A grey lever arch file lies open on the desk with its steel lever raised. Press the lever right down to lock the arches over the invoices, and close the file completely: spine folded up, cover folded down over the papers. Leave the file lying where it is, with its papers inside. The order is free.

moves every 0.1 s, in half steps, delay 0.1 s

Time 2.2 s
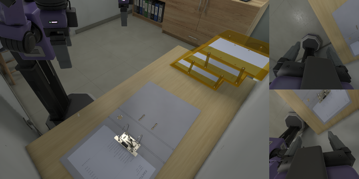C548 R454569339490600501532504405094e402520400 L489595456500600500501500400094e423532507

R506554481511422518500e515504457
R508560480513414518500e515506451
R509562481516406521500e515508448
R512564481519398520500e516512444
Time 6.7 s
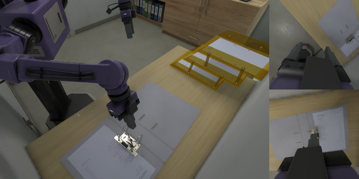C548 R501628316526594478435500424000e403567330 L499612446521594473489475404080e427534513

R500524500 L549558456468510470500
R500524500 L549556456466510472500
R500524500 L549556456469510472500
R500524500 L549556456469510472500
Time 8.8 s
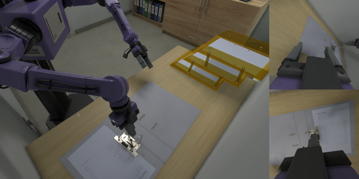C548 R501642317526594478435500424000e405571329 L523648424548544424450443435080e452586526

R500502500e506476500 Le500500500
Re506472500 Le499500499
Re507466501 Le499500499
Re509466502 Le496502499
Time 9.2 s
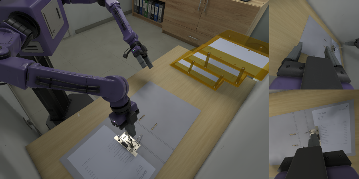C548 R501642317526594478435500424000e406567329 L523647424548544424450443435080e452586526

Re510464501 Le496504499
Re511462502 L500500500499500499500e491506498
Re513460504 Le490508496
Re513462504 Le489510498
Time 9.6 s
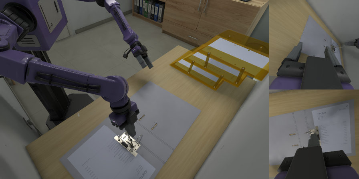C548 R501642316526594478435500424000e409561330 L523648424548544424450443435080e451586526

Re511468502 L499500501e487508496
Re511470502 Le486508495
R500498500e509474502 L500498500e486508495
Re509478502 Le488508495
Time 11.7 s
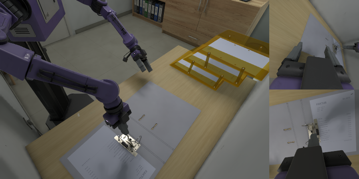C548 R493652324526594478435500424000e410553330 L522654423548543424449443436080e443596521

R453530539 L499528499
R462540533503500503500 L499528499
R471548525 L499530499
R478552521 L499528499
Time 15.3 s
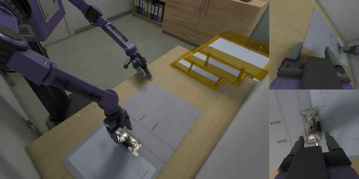C548 R491669328524595480435500424074e418558333 L523667422548543424449443436080e435608510

R500500500500500500460
R500500500500500500460
R500500500500500500460
R500500500500500500490
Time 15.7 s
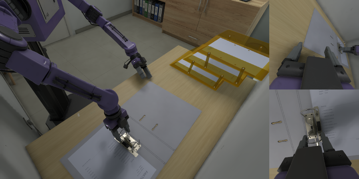C548 R491669328524595480435500424048e418558333 L523667422548543424449443436080e435608510

R499494499501500499490
R496486499504500496490
R491474498508498497500
R487468496511496497500
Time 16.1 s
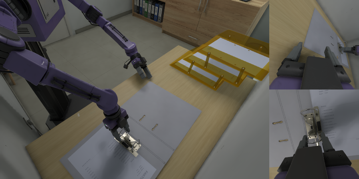C548 R490668328525595482435502424048e416558332 L523667422548543424450443435080e435608510

R487466496511496502500
R488470495509496508500
R494476497506498508500 L497500497
R494482497503498506500 L493500490
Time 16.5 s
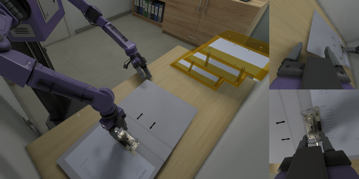C548 R488662327523597489438507422048e410557329 L523667422548543424449443436080e435608510

L479498475
R497496500 L470492462
R496512504494500497500 L473480467
R497524506490500496500 L485466481
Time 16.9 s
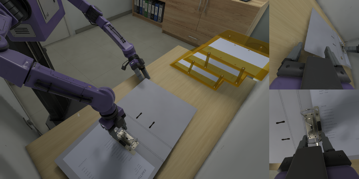C548 R488661327522597491438507422048e409556329 L519666417548543424449443435080e436607510

R498530509488500495500 L490450488
R500530511488498495500 L487438485
R496526510490500499500 L482428481
R499522507494500500526 L481422477e552378499
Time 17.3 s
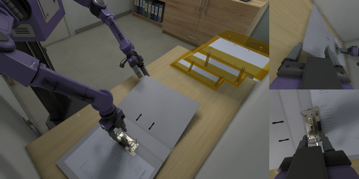C548 R487667328525595483438502421048e412557330 L517657415549543424450443435080e443598515

L478418474e543374485
R496502504 L476416473e529380480
R481494515494498500500 L475418468e517392472
R467488530490496499500 L475420466e507400469
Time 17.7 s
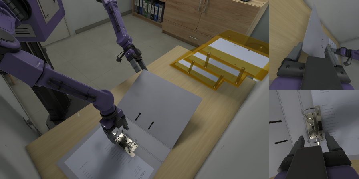C548 R487669329525595481438501421074e414558331 L514643410548543424450443435080e451575513

R458484546479492497500e483490492 L472426463
R456482557470490494500e490486496 L470432464
R460482564463488493500e516488509 L473444467
R466482567460488490500 L479456473
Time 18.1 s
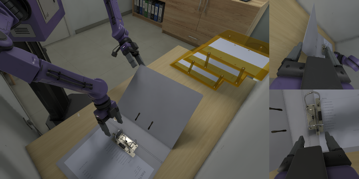C548 R479666337528591469442490419074e411556330 L509629404548543424450443435080e451558507

R472484569459486492500 L485470478
R476486573460486490500 L489480485
R480488574459486492500 L494490492
R483488577459488492500 L497494497
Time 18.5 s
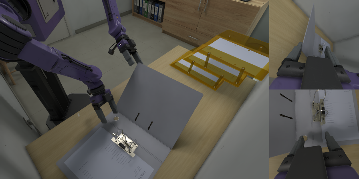C548 R474663350537578450448473419074e422553336 L506624400548543424449443435080e450551503

R488488578459488492500e602514608
R492488580461488492500
R498488579461488492500
R502488581459488492500
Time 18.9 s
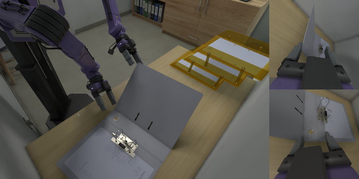C548 R472661364545561435452455425074e440554355 L506624400548543424450443436080e450550503

R509490582459486492500
R519490580459486492500
R537490572460488490500
R551492560461488492476
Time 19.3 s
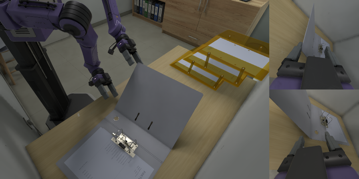C548 R474659379554540426455439435074e452560381 L506624400548543424449443436080e450550503

R562494533470490494500
R568496506481494497465e500520524
R564496483491496498500
R553498475
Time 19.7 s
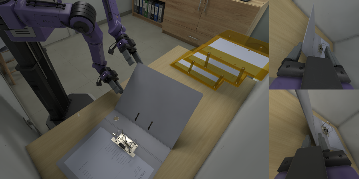C548 R486658384559525423456430444030e453566397 L506624400548543424449443436080e450550503

R532498480
R514500491500500500500
hold
hold
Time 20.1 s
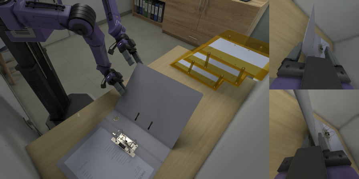C548 R491658381559524423456429444030e453567394 L506624400548543424449443436080e450550503

hold
R499500499
hold
hold
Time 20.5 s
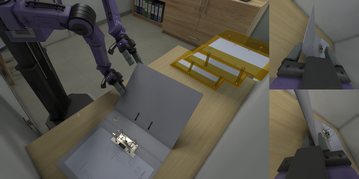C548 R491658381559524423456429444030e453567394 L506624400548543424449443436080e450550503

L496498499
hold
hold
hold
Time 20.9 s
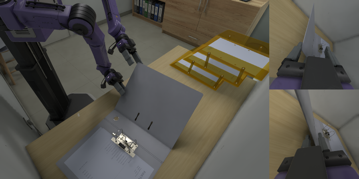C548 R491658381559524423456429444030e453567394 L505623400548543424449443436080e450550503

R501502501500500500470
Re500508494
R500502503
L499496504
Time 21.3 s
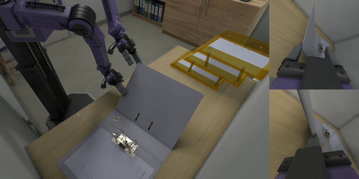C548 R492659381559523423456429445002e453567394 L505623400548543424449443436080e450550503

R499498499506500497500 L494484521
R494494495512500492500 L486468544
R491488489521500486500 L481454564
R487484485526500481500 L476446573
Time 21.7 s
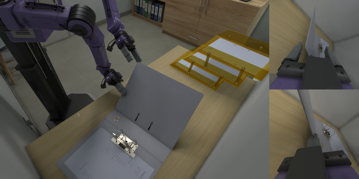C548 R491658380560524424454433442002e453567393 L503620405548543424449443436080e450546506

R486482479530500479500 L477446572
R486478477533502476500 L480452563
R488476475534502475500 L486466547
R488474475534502475500 L493478531
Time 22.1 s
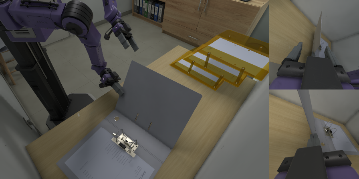C548 R488654377564529429446452431002e452562385 L499611417548543424449443435080e447535518

R486472474534502475500 L495488517
R485470472534504475500e479470432
R483470471532504475500
R483470468532504475500
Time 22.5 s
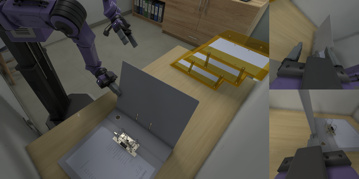C548 R486649372569533435439478424002e450555374 L499608420548543424449443436080e446533523

R482470467532504475500
R477470466532504475500
R473472464532502475500
R469476460532502475500
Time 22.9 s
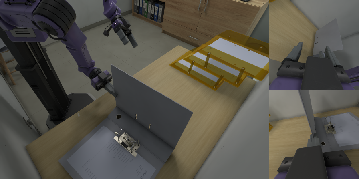C548 R482643366574533441436505423002e444550363 L499609420548543424449443436080e446532523

R466480458532502475500
R464482456532502475500
R463486455532502475500e452494443
R461490453532502475500
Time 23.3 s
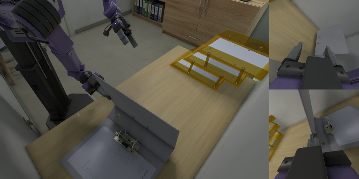C548 R476640359579531448440532427002e437547353 L499608420548543424449443436080e446532523

R461496453532502475500
R461502453532502475500
R461506453532502475500
R461510456530502476500
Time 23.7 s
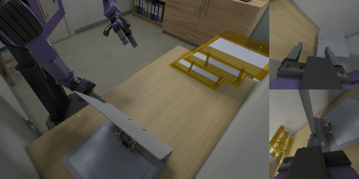C548 R469639350585527454448557437002e429547343 L499608420548543424449443436080e446532523

R463514458530502476500
R466520460530502476500e463530466
R469524463532502475500e449540458
R472526466532502475500e447542460
